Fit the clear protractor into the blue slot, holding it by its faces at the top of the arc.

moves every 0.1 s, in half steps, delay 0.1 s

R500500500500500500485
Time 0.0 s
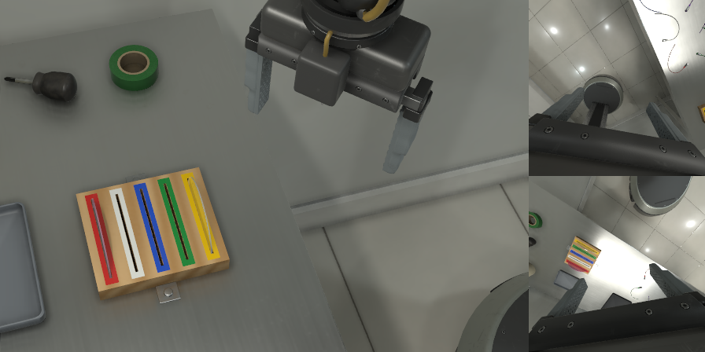C554 R520634355500600500589500454110e538552414 L603632283500600500411500546110e668549296

R497504504500498500500
R493510507500494500470
R482522516500488500500
R468536526500480500477
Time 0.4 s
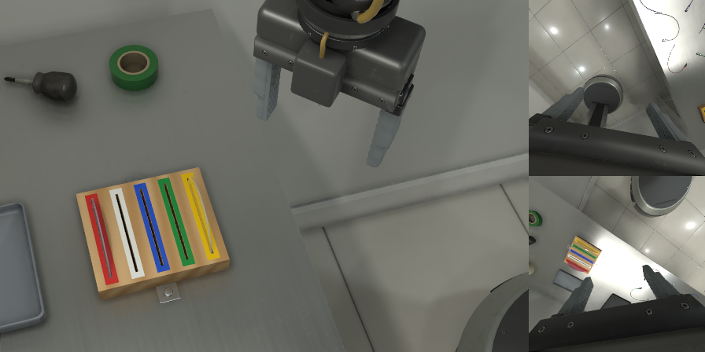C554 R518637357500600500591500458080e537553415 L603632283500600500411500546110e668549296

R457554536500472500500
R445570545500466500484
R443580547500464500500
R445584545500464500484
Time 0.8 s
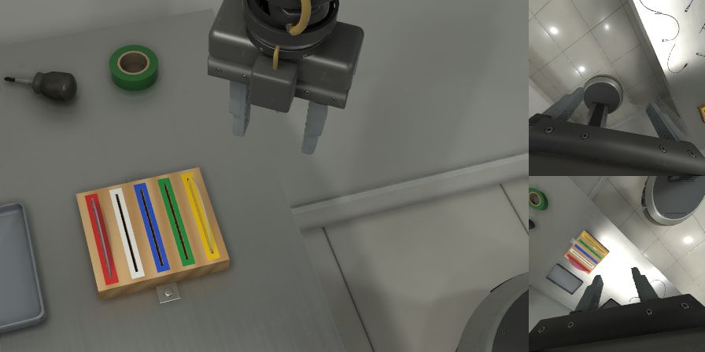C554 R509648364500600500597500476050e533560419 L603632283500600500411500546110e668549296

R450588544500464502500
R452592540500464502484
R459596535500464502500
R466598530500464500500
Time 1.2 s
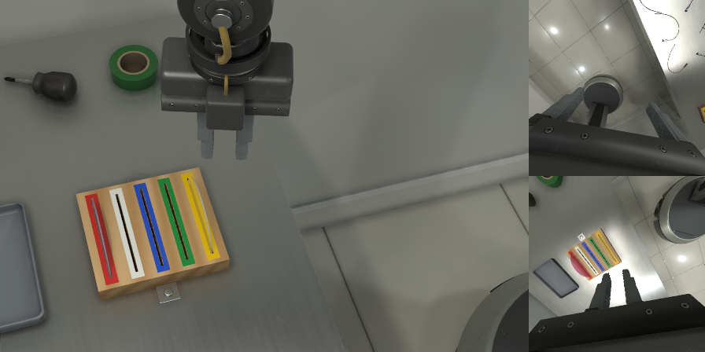C554 R498669374500600500600500505020e526574422 L603632283500600500411500546110e668549296

R475594521500466500500
R484582514500470502500
R493560505500478502500
R498538502500484502500
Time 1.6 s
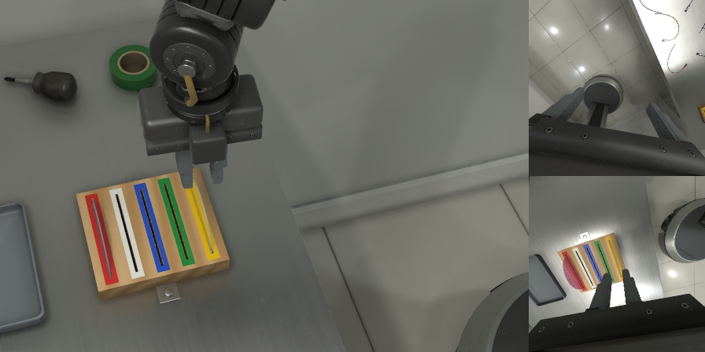C554 R494686377501600500596499526020e523583420 L602632283500600500411500546110e668549296

R500520500
hold
R500500500500500500500
hold
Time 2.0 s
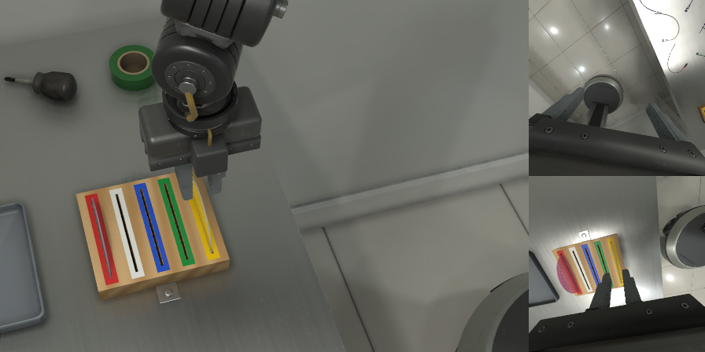C554 R494689377500600500595500530020e522584420 L603632283500600500411500546110e668549296

hold
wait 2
R502508500
R502520500500500500493
R502530500
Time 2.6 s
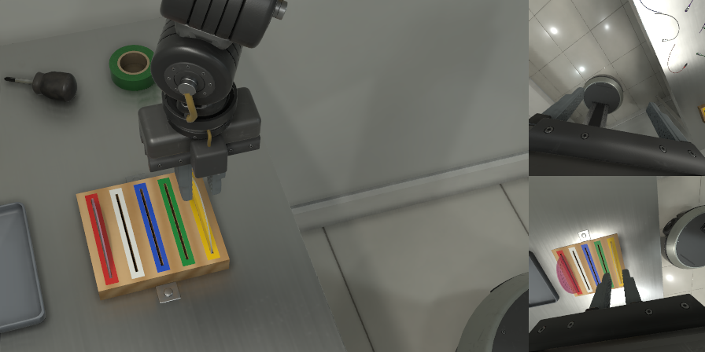C554 R494691377500600500595500530020e522585419 L603632283500600500411500546110e668549296

R500532500
R500528500
R500520500500500502500
hold
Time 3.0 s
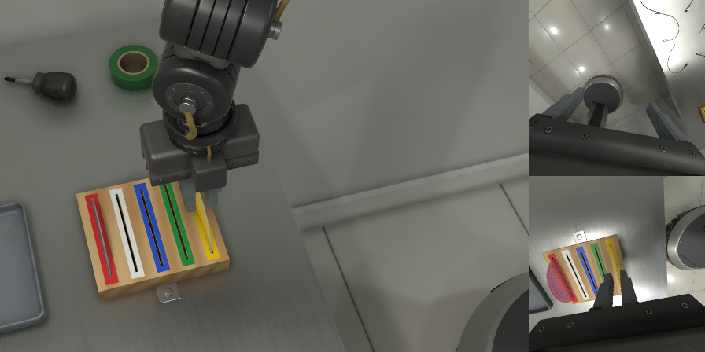C554 R494696377500600500595500530013e521588418 L602632283500600500411500546110e668549296

hold
hold
R500500500500500500487
hold
hold
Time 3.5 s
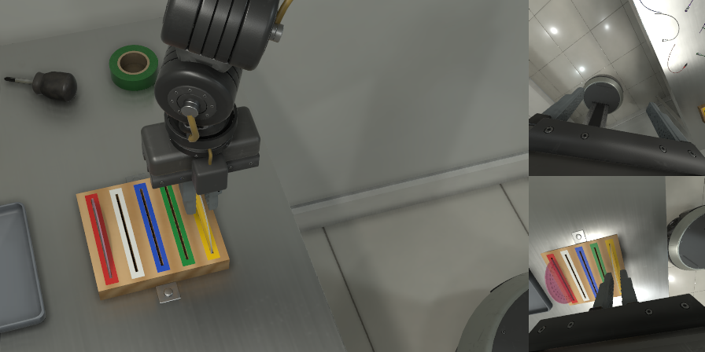C554 R494697377500600500595500530011e521589418 L603632283500600500411500546110e668549296

hold
hold
hold
R502494500
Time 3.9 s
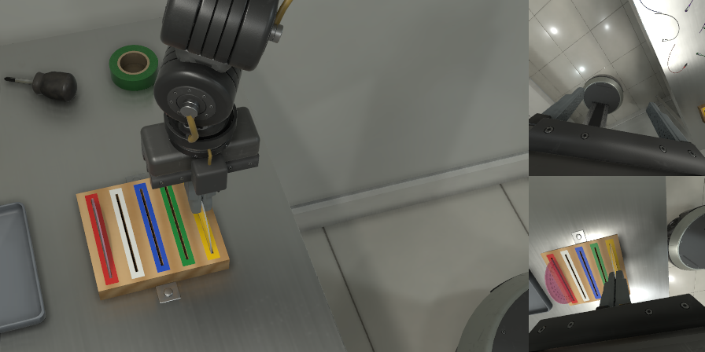C554 R494697377500600500595500530000e521588418 L603632283500600500411500546110e668549296

R502488500
R500478500
R500474500
R492472497
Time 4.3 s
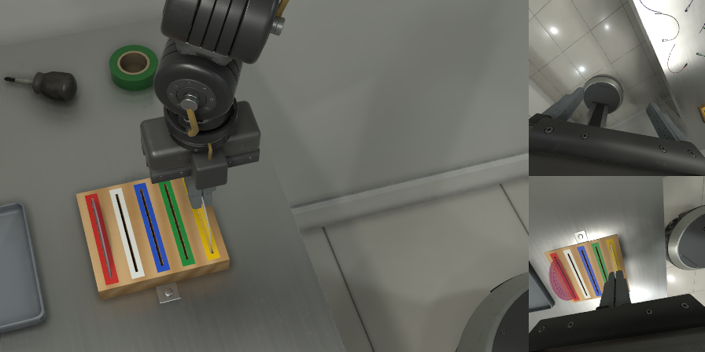C554 R494694377499600500595500530000e521587419 L602632283500600500411500546110e668549296

R483474494
R467482487
R456492484
R452500485
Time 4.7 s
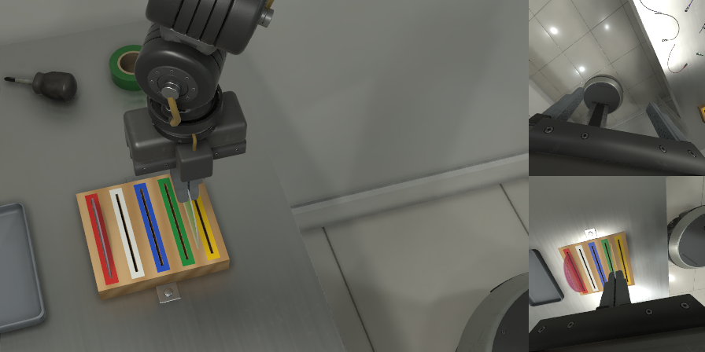C554 R489689375500600500595500530000e521585417 L603632283500600500411500546110e668549296

R456504486
R469508490
R483510494
R492510499
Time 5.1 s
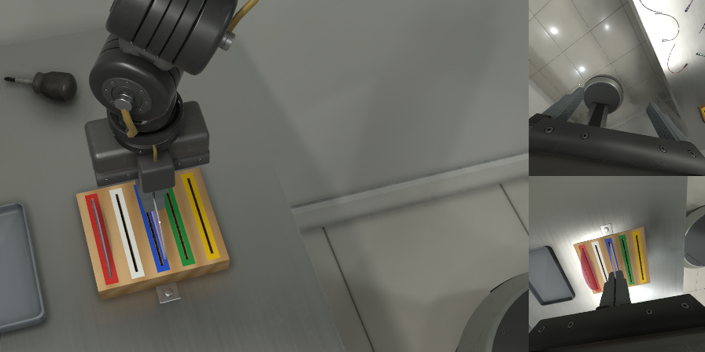C554 R481691373500600500595500530000e520586408 L602632283500600500411500546110e668549296

R498508500
R500506500
R502504500
hold
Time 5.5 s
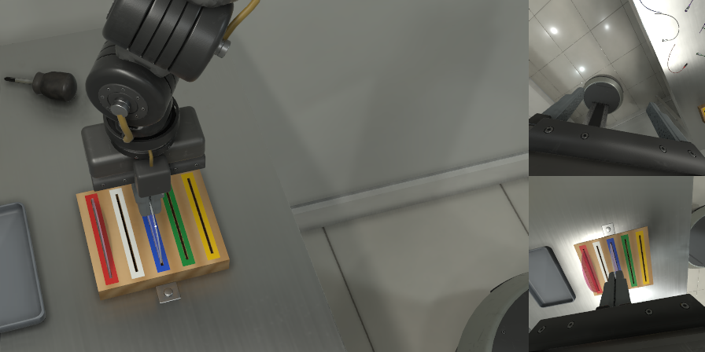C554 R480692373500600500595500530000e520586407 L603632283500600500411500546110e668549296

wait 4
R500500500
R500502498
hold
R502504500
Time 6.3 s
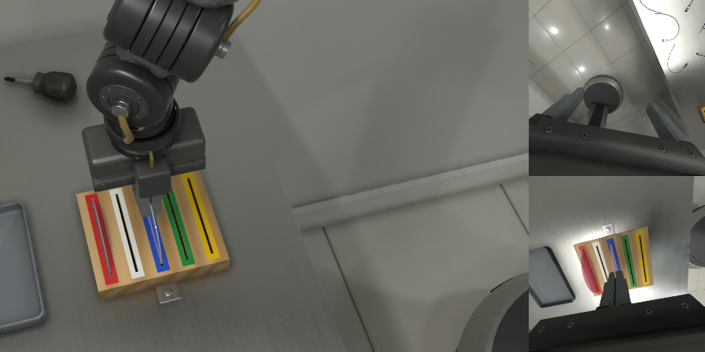C554 R480693373500600500595500530000e520587407 L603632283500600500411500546110e668549296

R500504500
R500506500
hold
hold
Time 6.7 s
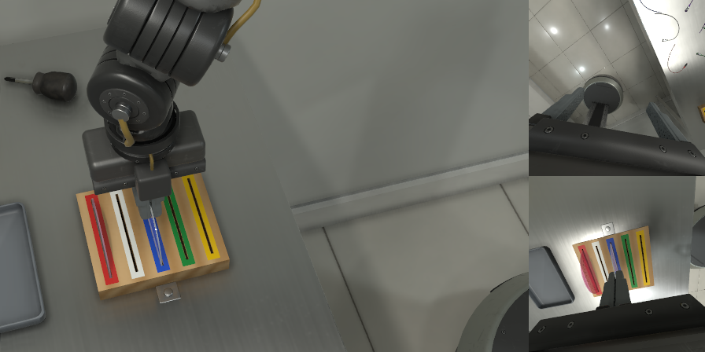C554 R480694373500600500595500530000e519587407 L603632283500600500411500546110e668549296

hold
R502504500
R502508500
R500512500
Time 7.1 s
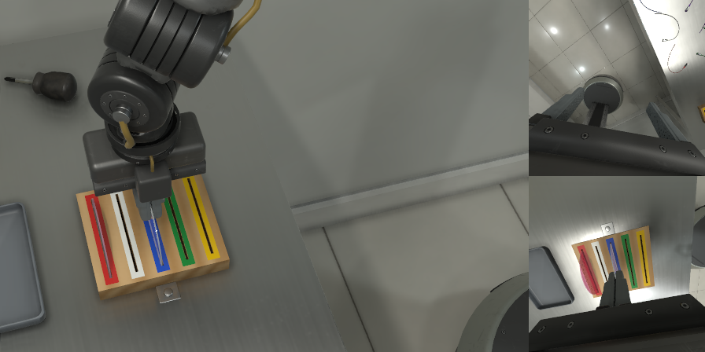C554 R480694373500600500595500530000e519587407 L603632283500600500411500546110e668549296

R500512500
R500510500
R502508500
hold
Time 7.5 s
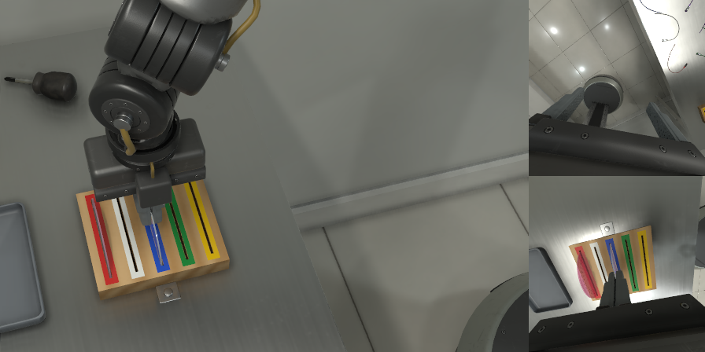C554 R480697373499600500595500530000e519589406 L603632283500600500411500546110e668549296

hold
R500502500
hold
hold
R500502500500500500520
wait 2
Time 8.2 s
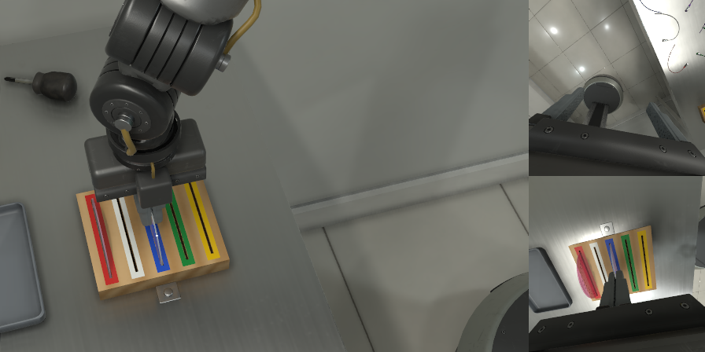C554 R480697373499600500595501530000e519589406 L603632283500600500411500546110e668549296

hold
hold
hold
R502494500
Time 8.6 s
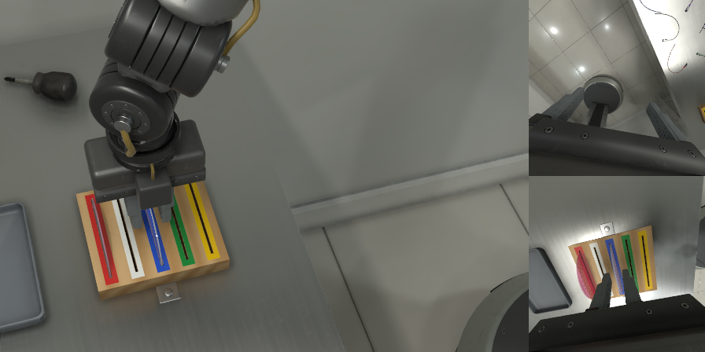C554 R480697373499600500595500530020e519589406 L603632283500600500411500546110e668549296

R500484500
R502470500
R504454501
R510442501500500500520
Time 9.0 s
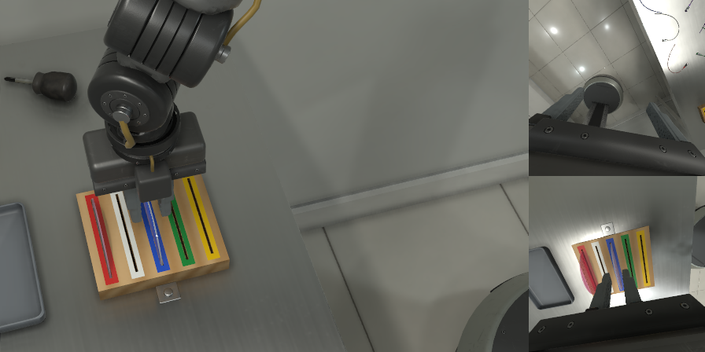C554 R481691373499600500595501530020e520586408 L602632283500600500411500546110e668549296

R516436500
R524440501500500500539
R530446502
R530462502
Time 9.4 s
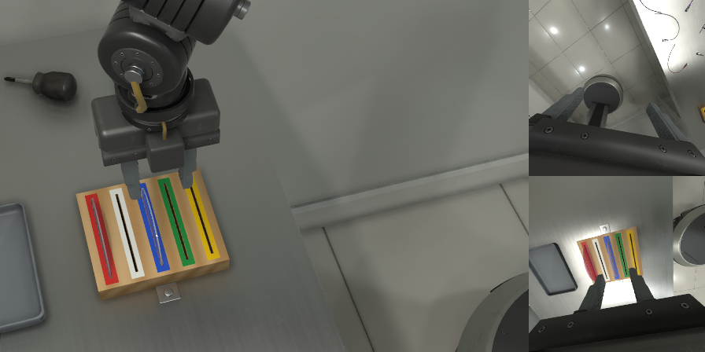C554 R484680373499600500595501530050e522581412 L603632283500600500411500546110e668549296

R522476501
R512488502
hold
hold
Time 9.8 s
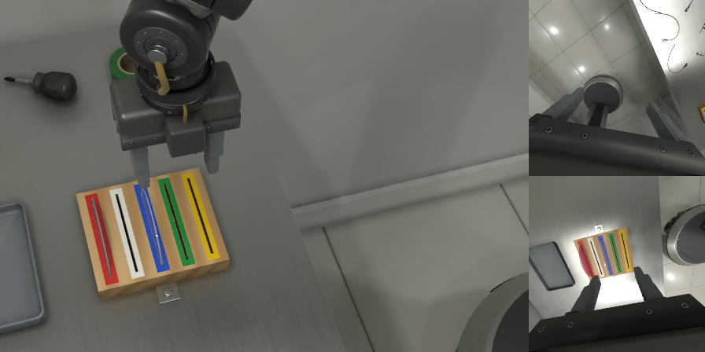C554 R488676373499600500595501530059e524577416 L603632283500600500411500546110e668549296

hold
hold
hold
hold
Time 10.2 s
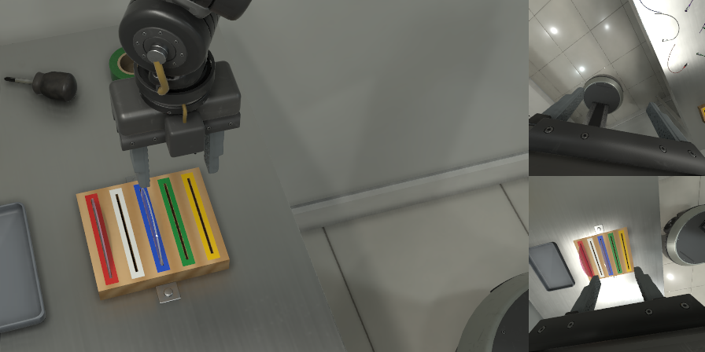C554 R488676373499600500595501530059e524577416 L603632283500600500411500546110e668549296

hold
hold
hold
hold
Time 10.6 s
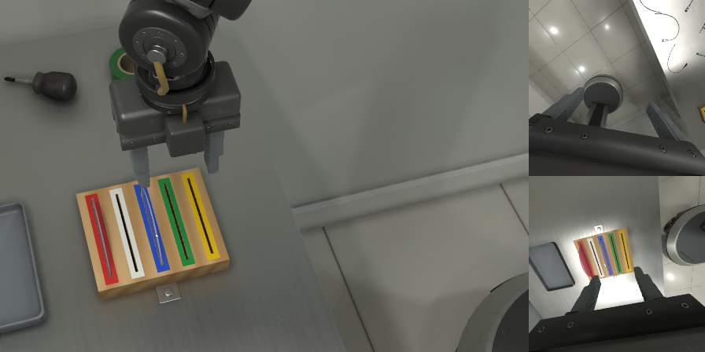C554 R488676373499600500595501530059e524577416 L603632283500600500411500546110e668549296

done
